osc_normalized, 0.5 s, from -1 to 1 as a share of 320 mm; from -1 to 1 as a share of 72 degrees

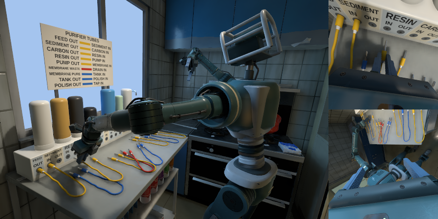R 451 -70 438, -32 65 -69, 35 -60 -72, 110. L 432 618 45, 46 19 -87, 40 -91 1, 12. Base. Camera -293 778 431, 74 -64 -22, -65 -76 4

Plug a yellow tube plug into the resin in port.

[0.000, 0.000, 0.000, 0.000, 0.000, 0.000, -1.00, 0.056, 0.037, 0.006, 0.000, 0.000, 0.000, 0.99, 0.000, 0.000, 0.000]
